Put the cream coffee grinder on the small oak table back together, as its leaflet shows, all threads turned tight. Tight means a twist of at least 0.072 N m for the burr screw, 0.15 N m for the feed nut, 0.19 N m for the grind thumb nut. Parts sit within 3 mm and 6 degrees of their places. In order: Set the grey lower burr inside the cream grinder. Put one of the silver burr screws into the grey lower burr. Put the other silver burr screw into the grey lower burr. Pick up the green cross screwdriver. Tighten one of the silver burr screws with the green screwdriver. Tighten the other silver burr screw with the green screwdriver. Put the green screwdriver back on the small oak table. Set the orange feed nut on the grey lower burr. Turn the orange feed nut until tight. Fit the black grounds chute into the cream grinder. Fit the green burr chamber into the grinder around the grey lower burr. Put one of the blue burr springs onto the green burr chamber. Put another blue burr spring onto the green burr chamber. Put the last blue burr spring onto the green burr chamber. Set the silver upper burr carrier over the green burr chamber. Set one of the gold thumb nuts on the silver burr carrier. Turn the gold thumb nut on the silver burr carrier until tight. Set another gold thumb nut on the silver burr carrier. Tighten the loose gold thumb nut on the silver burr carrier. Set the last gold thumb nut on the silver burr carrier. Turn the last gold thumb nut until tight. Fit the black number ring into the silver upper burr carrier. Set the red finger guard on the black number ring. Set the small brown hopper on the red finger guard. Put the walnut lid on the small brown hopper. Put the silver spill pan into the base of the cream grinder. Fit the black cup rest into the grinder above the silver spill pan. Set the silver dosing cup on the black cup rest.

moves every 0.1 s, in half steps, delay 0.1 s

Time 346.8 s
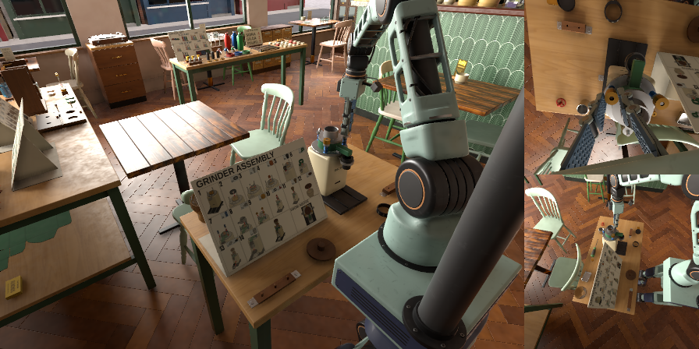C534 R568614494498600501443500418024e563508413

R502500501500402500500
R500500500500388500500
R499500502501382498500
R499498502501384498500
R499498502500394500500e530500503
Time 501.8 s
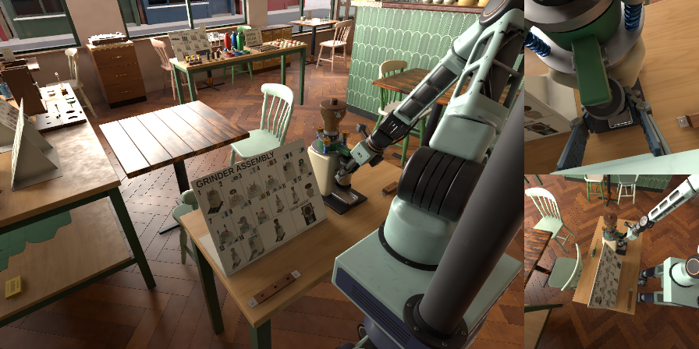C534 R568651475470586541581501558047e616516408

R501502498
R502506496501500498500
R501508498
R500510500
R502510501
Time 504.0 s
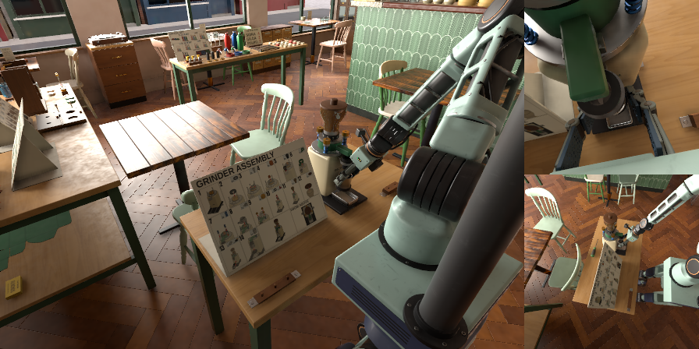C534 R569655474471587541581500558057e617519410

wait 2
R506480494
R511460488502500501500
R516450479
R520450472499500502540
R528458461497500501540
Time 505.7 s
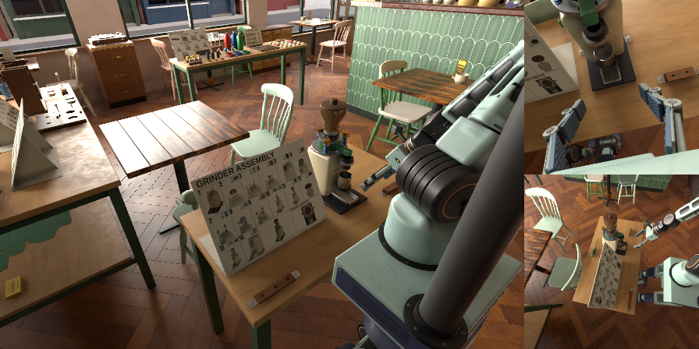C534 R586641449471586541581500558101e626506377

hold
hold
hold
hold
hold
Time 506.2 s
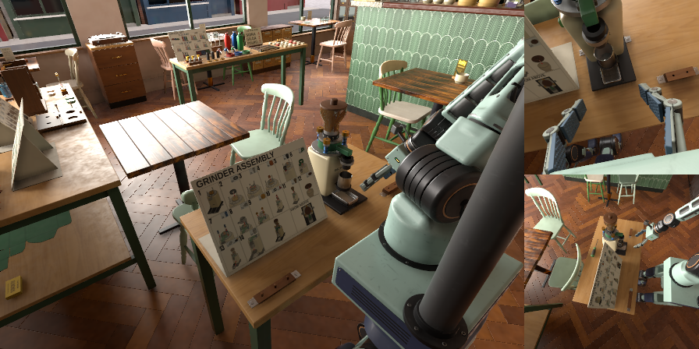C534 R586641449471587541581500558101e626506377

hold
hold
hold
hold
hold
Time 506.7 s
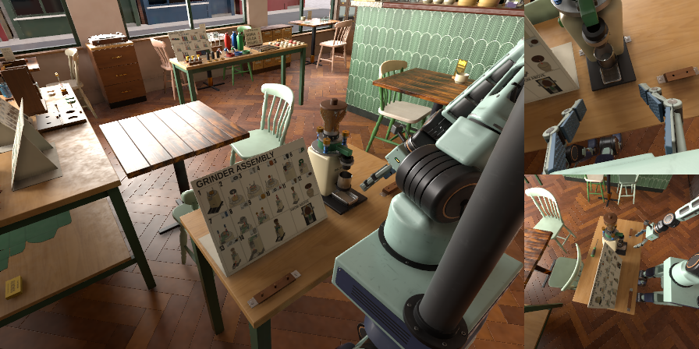C534 R586641449471587541581500558101e626506377

done
